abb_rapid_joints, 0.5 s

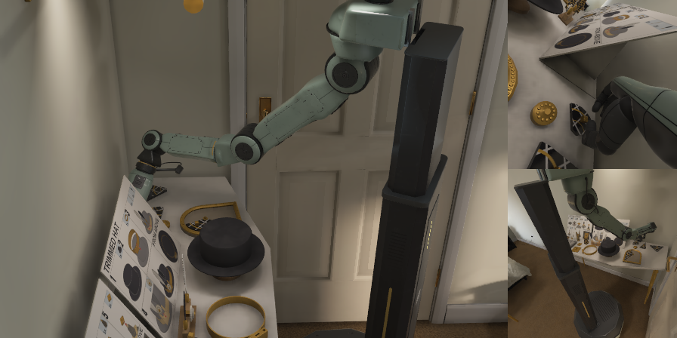R joints 0 38 45 43 -81 -111, 705 145 31, 23 11 -97, -19 98 7, 10, tips 22 35 128, 23 77 131, 8 52 89, -13 48 80. Torso joints 688. Base. Camera -351 1535 1307, 35 -77 -53, -91 -42 0
MoveAbsJ [-0.2,38.1,45.2,43.4,-81.3,-111.5], vmax, fine, tool0;
g_MoveTo 10.3;
Set_thumb [22.3,35.2,128.4];
Set_index [23.5,77.1,130.6];
Set_middle [8.2,52.1,89.2];
Set_ring [-13.4,48.4,79.7];
Set_torso [688.1];
Set_base [0.0,0.0,0.0];

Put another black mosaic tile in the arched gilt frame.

MoveAbsJ [-0.3,38.9,40.4,44.0,-78.0,-113.8], vmax, fine, tool0;
g_MoveTo 9.9;
Set_thumb [22.4,35.7,128.4];
Set_index [23.4,76.1,130.6];
Set_middle [8.2,52.2,89.4];
Set_ring [-13.3,48.4,79.8];
Set_base [0.3,0.0,0.0];
